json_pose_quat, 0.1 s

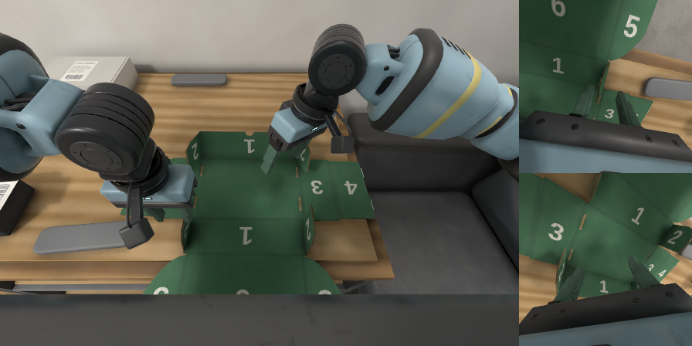R 475 -48 932, -3 27 -96, -63 74 23, 78. L 359 153 919, 1 1 -100, 1 100 1, 40. Base. Head 0 55. Camera 190 0 1289, 57 0 -82, 0 -100 0
{"right": {"position": [0.475, -0.048, 0.932], "rotation": [0.030, -0.333, 0.933, 0.131], "gripper": 0.078}, "left": {"position": [0.359, 0.153, 0.919], "rotation": [0.003, 0.004, 1.000, 0.005], "gripper": 0.040}, "base": [0.000, 0.000, 0.000], "head": [-0.001, 0.959]}

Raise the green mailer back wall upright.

{"right": {"position": [0.519, -0.029, 0.930], "rotation": [0.053, -0.486, 0.867, 0.091], "gripper": 0.110}, "left": {"position": [0.358, 0.154, 0.919], "rotation": [0.003, 0.004, 1.000, 0.004]}, "head": [-0.003, 0.959]}
